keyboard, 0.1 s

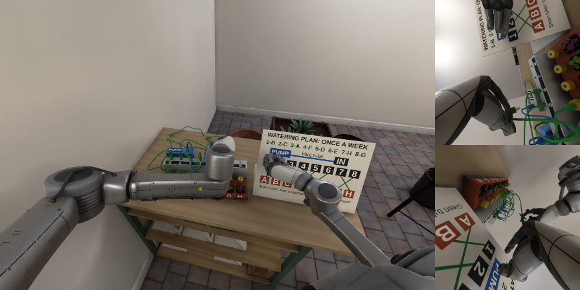R 223 522 503, 1 13 99, -100 -6 2, 14, tips 15 29 135, 17 72 136, 7 47 80, -11 43 71. L -14 487 520, -54 55 64, -78 -2 -63, 0, tips 18 -39 122, 19 -61 123, 7 -49 68, -11 -47 60. Base. Head -19 42. Camera 715, 0 67 74, 100 0 0

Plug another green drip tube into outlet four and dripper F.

L> d7 f15 s5 i2 j1 thumb 1 -3 -1 index 0 3 -1
